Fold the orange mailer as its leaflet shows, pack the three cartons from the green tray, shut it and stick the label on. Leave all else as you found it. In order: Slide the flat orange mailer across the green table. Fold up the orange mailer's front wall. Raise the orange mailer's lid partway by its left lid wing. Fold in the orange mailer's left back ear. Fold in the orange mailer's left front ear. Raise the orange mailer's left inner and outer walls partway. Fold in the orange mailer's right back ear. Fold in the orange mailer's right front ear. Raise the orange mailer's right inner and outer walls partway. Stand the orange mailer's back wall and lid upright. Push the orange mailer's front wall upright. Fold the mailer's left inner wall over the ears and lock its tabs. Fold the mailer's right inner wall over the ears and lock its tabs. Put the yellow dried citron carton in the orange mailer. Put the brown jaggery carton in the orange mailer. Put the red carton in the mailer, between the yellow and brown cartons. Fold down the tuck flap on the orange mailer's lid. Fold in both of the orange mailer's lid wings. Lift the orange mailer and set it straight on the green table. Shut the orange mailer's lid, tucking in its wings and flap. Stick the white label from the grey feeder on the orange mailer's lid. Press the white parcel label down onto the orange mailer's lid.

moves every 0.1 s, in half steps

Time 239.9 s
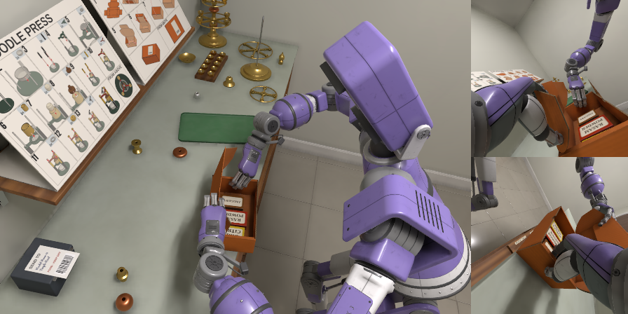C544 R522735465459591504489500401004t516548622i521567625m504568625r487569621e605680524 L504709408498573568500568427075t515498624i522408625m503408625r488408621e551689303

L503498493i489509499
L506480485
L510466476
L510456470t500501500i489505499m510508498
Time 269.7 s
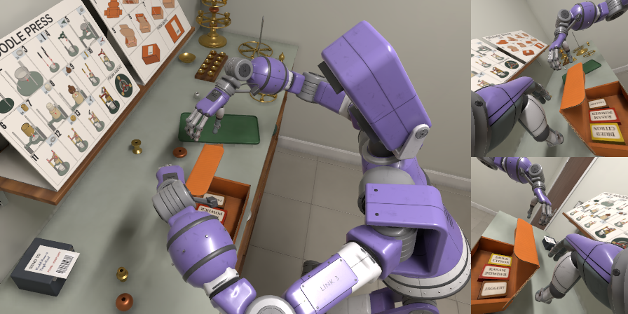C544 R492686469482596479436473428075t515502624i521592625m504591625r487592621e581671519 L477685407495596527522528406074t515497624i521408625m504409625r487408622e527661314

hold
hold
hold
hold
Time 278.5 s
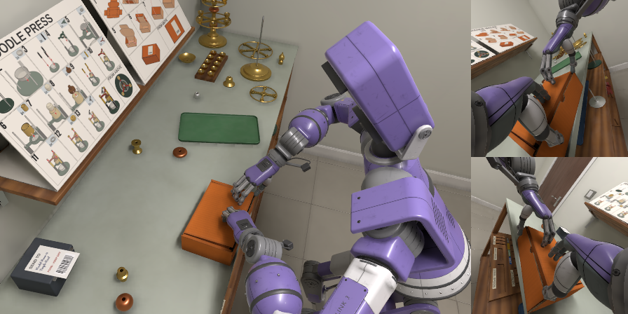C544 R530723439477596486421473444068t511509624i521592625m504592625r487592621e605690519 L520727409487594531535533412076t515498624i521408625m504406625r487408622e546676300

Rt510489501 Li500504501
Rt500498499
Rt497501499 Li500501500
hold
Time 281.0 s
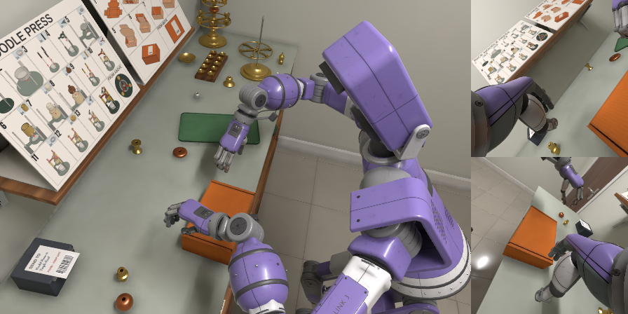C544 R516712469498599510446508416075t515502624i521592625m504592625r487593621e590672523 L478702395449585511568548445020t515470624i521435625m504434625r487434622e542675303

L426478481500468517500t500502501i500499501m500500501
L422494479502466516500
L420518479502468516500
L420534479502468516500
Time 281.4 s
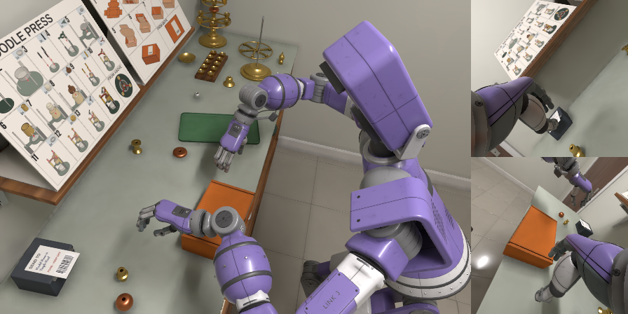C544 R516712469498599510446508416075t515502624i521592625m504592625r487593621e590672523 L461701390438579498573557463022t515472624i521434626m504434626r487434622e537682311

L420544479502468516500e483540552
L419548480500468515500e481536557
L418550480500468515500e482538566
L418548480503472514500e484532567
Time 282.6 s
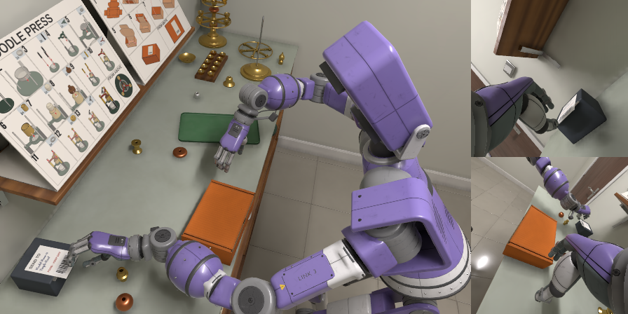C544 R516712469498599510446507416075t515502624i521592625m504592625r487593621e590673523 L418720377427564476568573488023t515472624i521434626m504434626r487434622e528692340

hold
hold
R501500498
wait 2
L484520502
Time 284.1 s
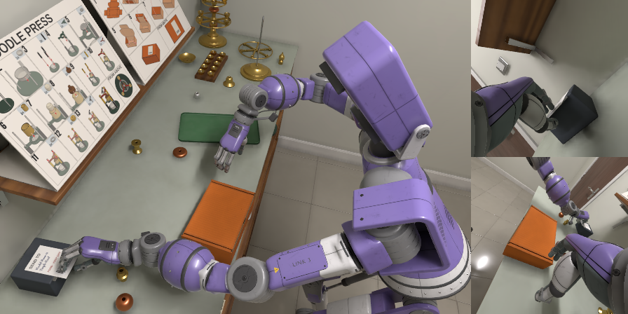C544 R516712468498599510446507416075t515502624i521592625m504592625r487593621e590673523 L411728378427564476568573488017t515469624i521438626m504438626r487437622e525692352

Lt500495500i500506500m500506500r500506500
Lt500495500i500507500m500506500r500506500
Lt500495500i500501499m500506499r500506500
L500502500t500495500m500506500r500506500
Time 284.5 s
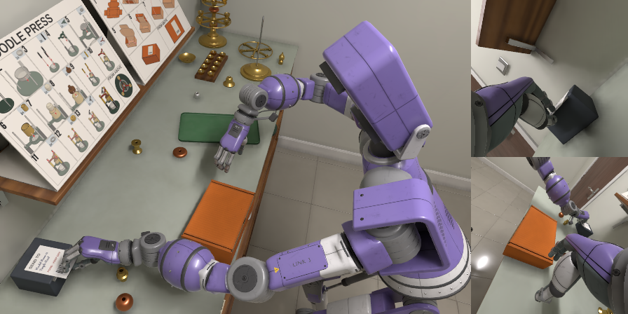C544 R516712468498599510446507416075t515502624i521592625m504592625r487593621e590673523 L411728378427564476568573488005t515464625i521442627m504445626r487445622e525692352

Lt500495500m500504500
R500500500 Lm500501500
Lt500492497i500504499m500503498r500502500
Lt501491497i500505499
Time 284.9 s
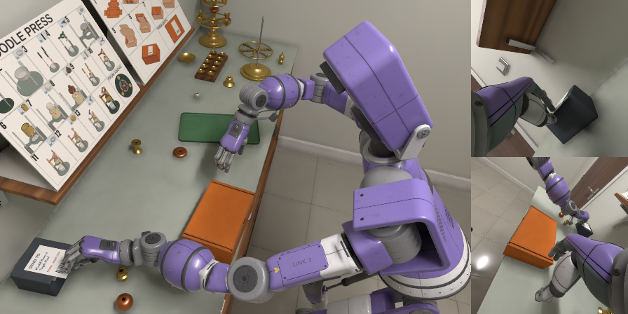C544 R516712468498599510446507416075t515502624i521592625m504592625r487593621e590673523 L411728378427564476568573488004t515463625i521442625m504445626r487449622e525692352

hold
hold
L503484499
L505460498t501491497m501504498
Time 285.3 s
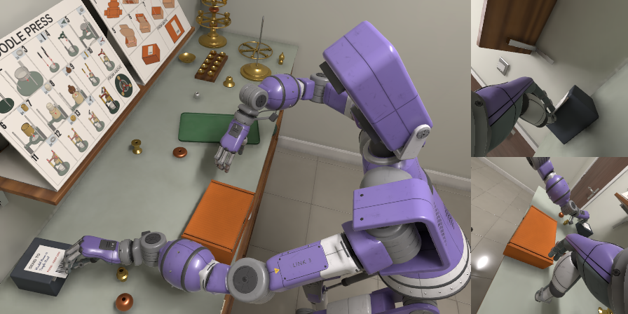C544 R516713468498599510446507416075t515502624i521592625m504592625r487593621e590673523 L411726378427564476567573488000t516460624i521443625m503446626r487450622e525692350

L503432499t500492497i500506498m501506498r500501500e495480459
L503408503502502501500t500492497i499507498m501506498e490470455
L513404510502504501500t500492497e495472455
L528414516501508503500e502480451
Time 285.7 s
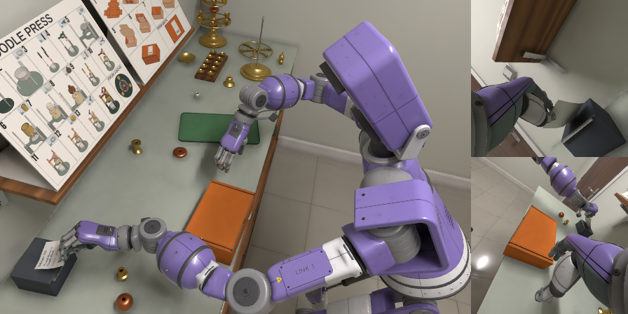C544 R516712468498599510446507416075t515502624i521592625m504592625r487593621e590673523 L413709379426564477567573487000t516458624i520445625m504449626r487451622e524687341

L552434527502514505500t500490497i500506498r500501500e514492445
L574456536501518507500t500489496i500507497m500505497e522504444
L585472541501518509500t500487495i500508497e527510448
L587480542503520510500t500486494i500509496e526510457
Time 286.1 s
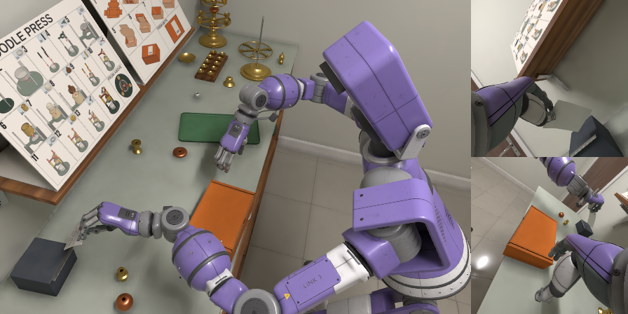C544 R516712468498599510446507416075t515502624i521592625m504592625r487593621e590673523 L427697387421560487561576480000t516457624i521445625m504449625r487452622e528686329

L588484544503522508500m500506497e526510461
R498500499 L588484544503522508500e526510467
L586486543503520508500e524510473
L588484544503520510500e521508476
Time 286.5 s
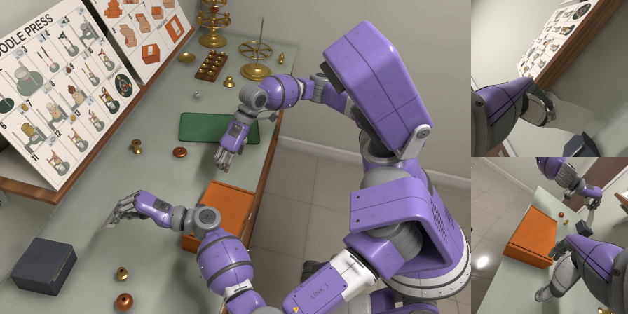C544 R516712468498599510446507416075t515502624i521592625m504592625r487593621e590673523 L446693396417555501553580473000t516457623i522446625m503448625r487452622e534688321

L590486545503518508500e518510481
L586490543502516505500e516514493
L585500545501506503500e511524511
L586510548500496500500t500489496i499507497e504536534
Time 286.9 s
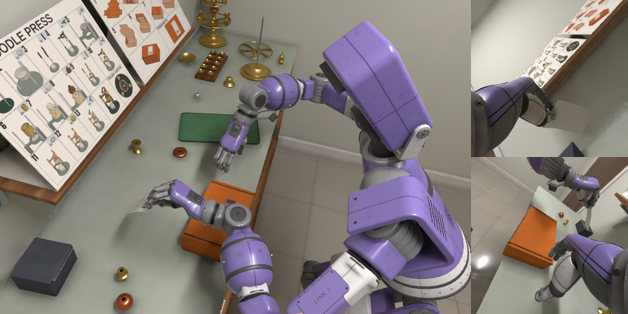C544 R516712468498599510446507416075t515502624i521592625m504592625r487593621e590673523 L466691406415552510546583469000t516457623i522446625m503448625r487452622e537692320

L585518552498490495500t500488495i499508497e502546555
L585520552497486492500t500487495i499509497e504552571
L586522550497484492500e509552579
L584522549497484492500e515550586
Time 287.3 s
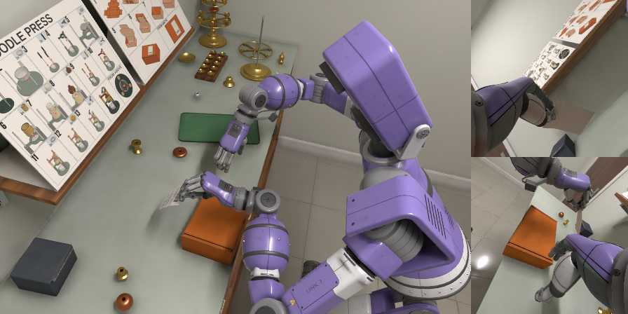C544 R516712468498599510446507416075t515502624i521592625m504592625r487593621e590673523 L485695417417555501553580472000t516457624i521446625m503449625r487452622e539702334

L586520550497486492500e519548592
L585518552496486490500e528546597
L584512553496486488500t499489496i499507497e547550603
R498498499 L579506549496488488500t499491497i499506498m501505498e562548598
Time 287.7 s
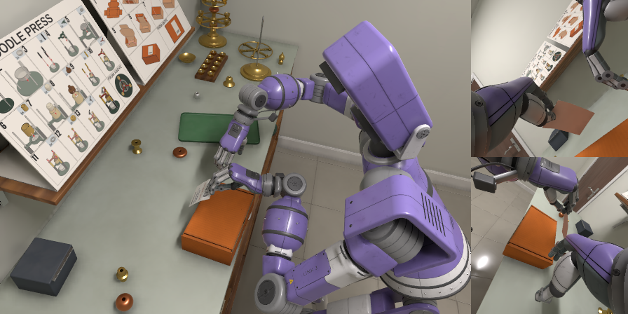C544 R516712468498599510446508416075t515502624i521592625m504592625r487593621e590673523 L504699428422562491562575476000t516458624i521446625m503449625r487452622e546713356

L546502529497492492500t499492497e543528558
Lm501504498
hold
hold
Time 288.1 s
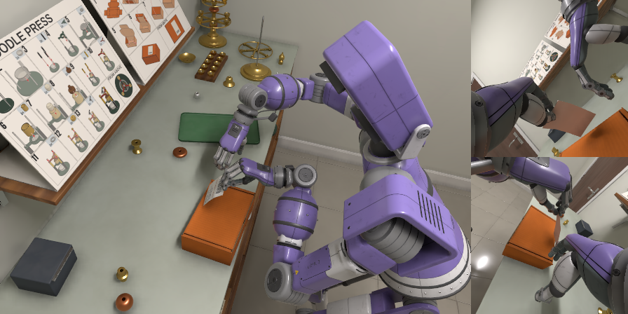C544 R515712468498599510446507416075t515502624i521592625m504592625r487593621e590673522 L510700431424564488565573478000t515458624i520446625m504449626r487452622e551717363

L500500500
hold
R499502497500502500500 L502510501500508500500
R497508490500506500500 L504526501500520500500
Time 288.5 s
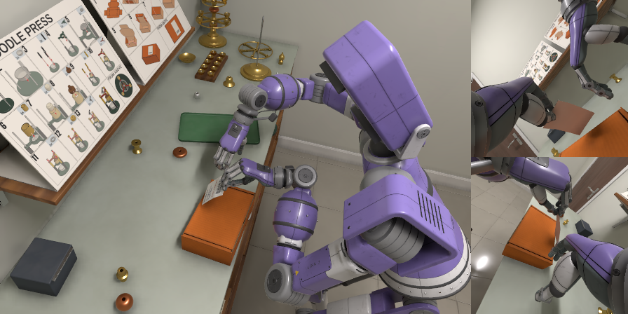C544 R515713468498599510446507416075t515502624i521592625m504592625r487593621e590673522 L510700432424564489564573476000t515458624i520446625m504449626r487452622e551717362

R497510486500508500500 L512540496500522500500
R498510484500508500500 L523548490
R498510484500508500500 L529550486
R497510486500506500500 L529550486e522510472
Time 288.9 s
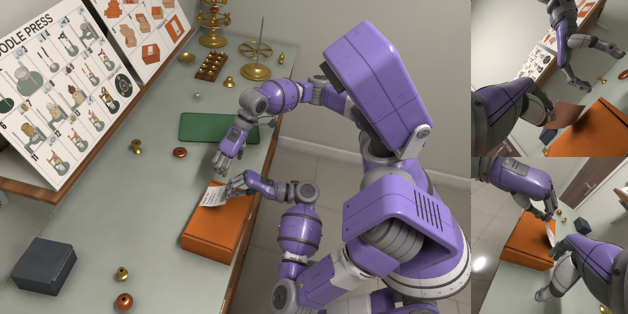C544 R515715465499599510441507420075t515502624i521592625m504592625r487593621e588674521 L515710430423564497562573470000t515458624i520446625m504449626r487452622e555719352

R495512485500506500500 L527552487e519508475
R496512483500508500500 L524552488e520508478
R498508488500506500500 L518540492
R500502496 L508518497
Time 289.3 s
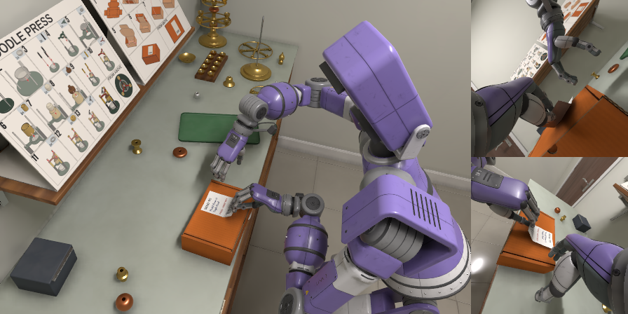C544 R514717462499599510437508423075t515502624i521592625m504592625r487593621e587676520 L520721428423564497562573470000t515458624i520446625m504449626r487452622e559720348

hold
hold
R477508478500492500500 L501500496500502500500
R457518457500486500500 L504500495
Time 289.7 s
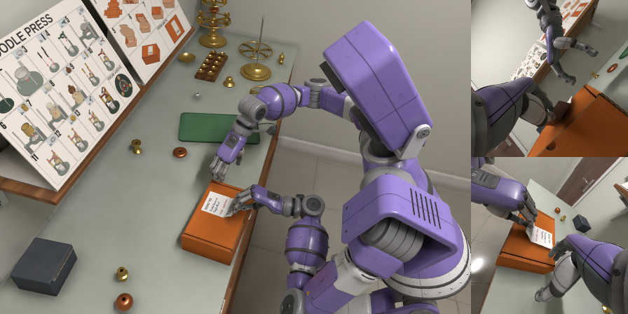C544 R512718460499599510439507421075t515502624i521592625m504592625r487593621e584677519 L520721427423564497561573469000t515458624i520446625m504449625r487452622e560720347

R455522456502484501500 L502502494
R465524464502486501500 L502500494
R479526478 L503500497500502500500
R490524492 Lt499494498i500505498m500503498
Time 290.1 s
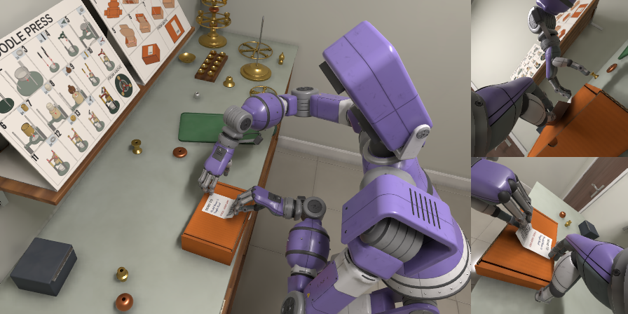C544 R504723452498599511446508416075t515502624i521592625m504592625r487593621e575681512 L521721426423564498561573469000t515458624i520446625m504449625r487452622e560720346

R497516497 L500500500t500498499i500502499m500501499
R501512503500500500500i500501500 Lt499500500i500499500m500499500r500499500
R501510503 Lt499501499i500497500r500498500
Ri500502500 Lt499501500i500497500m500498500r500497500
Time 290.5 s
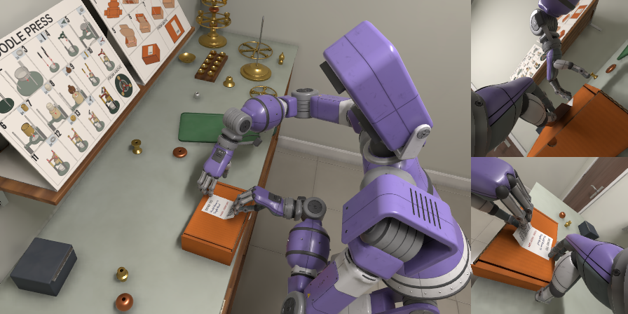C544 R504724452497600509446506416074t515502624i521590625m504592625r487593621e575682512 L521721426423564498561573469000t516460624i520445625m504447626r487451622e560720345

Lt499502500i500497501m500498500r500497500
Lt499506500i500494501m500493500r500493500
Ri500503500 Lt498514500i500489500m500488500r500487500
Lt498516500i500490500m500488500r500484500
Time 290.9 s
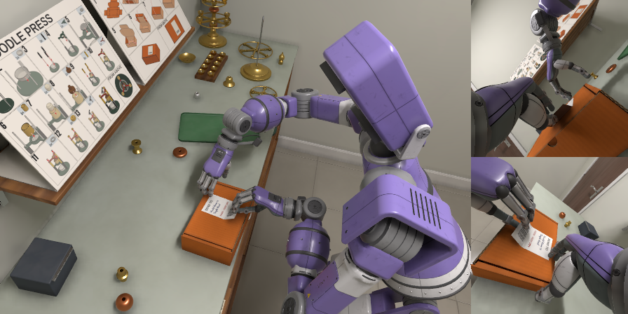C544 R504724451497600509446506416074t515502624i521590625m504592625r487593621e575682512 L521721426423564498561573469013t517467624i521438625m504440625r487442622e560720345

Lt497514499i500494500r500489500
Ri500504500 Lt496510499
hold
Ri499504500 Lt496506500
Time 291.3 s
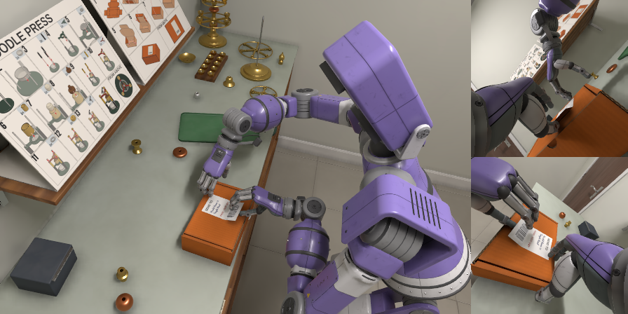C544 R504724452497600509446506416075t515502624i522591625m504592625r487593621e575682512 L521721426423564498561573469031t515479623i521432625m504432625r487431622e560720345

hold
Lt499501501
Lt499500501
L501500498t500499501
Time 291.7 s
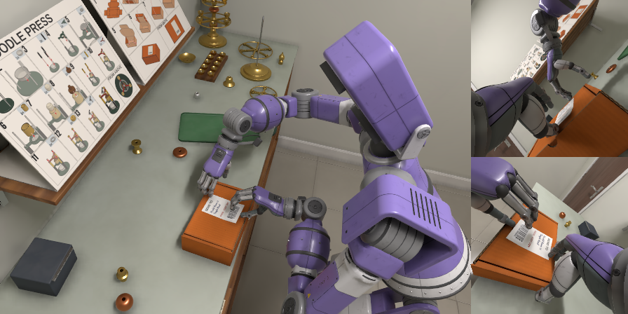C544 R504724452497600509446506416075t515502624i521591626m504592625r487593621e575682512 L521721426423564498561573469033t513480624i521432625m504432625r487431622e560720345

L513500494t500498501
L523498492503500499500t501496501
L516492492507504492500t502495500
Ri499504499 L502486494514508486500
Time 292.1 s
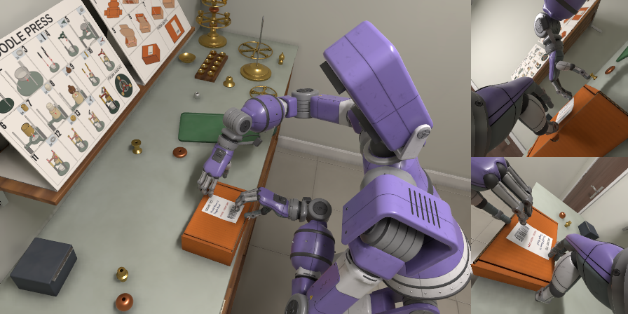C544 R504724452497600509446506416075t515502624i521591626m504592625r487593621e575682512 L525720425425566501562572470029t514476625i521432625m504432625r487431622e562721344

L486484497520512482500e483486472
L474484500523514481500e474480468
L450488506519510484500e467476474
Ri500503500 L426494513513508488500e460476486
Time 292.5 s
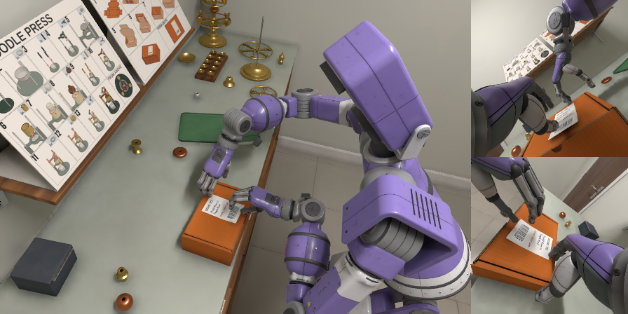C544 R504724452497600509446506416075t515502624i521592625m504592625r487593621e575682512 L519717426435574518569568475027t515474624i521432625m504432625r487431622e557717338

L408500519e456476497
L407504521e459478510
L418510521e469482513
L435518517e478488513
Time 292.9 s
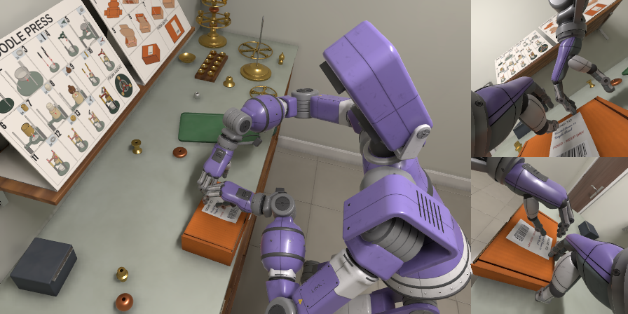C544 R504724452497600509446506416075t515502624i521592625m504592625r487593621e575682512 L500718430437575521571566475027t515474624i521432625m504432625r487431622e548712339

L456528512
L478530506
L501522498
Ri500502500 L516512493501500498500
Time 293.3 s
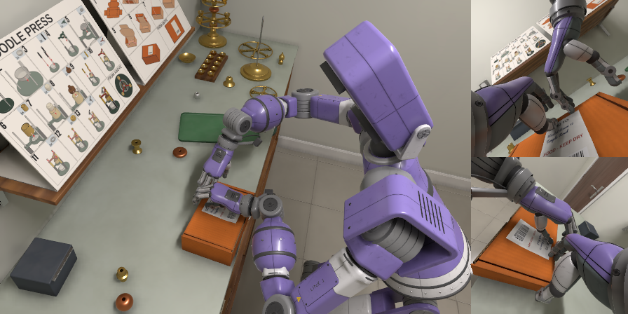C544 R504724452497599509446506416075t515502624i521592625m504592625r487593621e575682512 L495723432437574521570567475021t516468623i521432625m504432625r487431622e548712340

L523508492t499507502
L525506491t499509502
L527506492t499511502
L527506492t499512502
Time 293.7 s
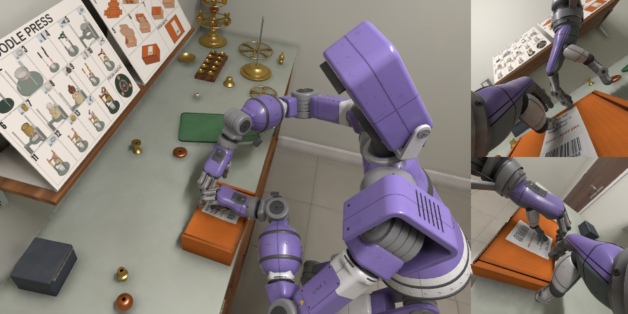C544 R504724452497600509446506416075t515502624i521592625m504592625r487593621e575682512 L500723430437575522571567476021t515468623i521432625m504432625r487431622e550713338

L527506492t499512502e508502490
L527506492t499513502
L525506491t499514502
L527508492t499514502
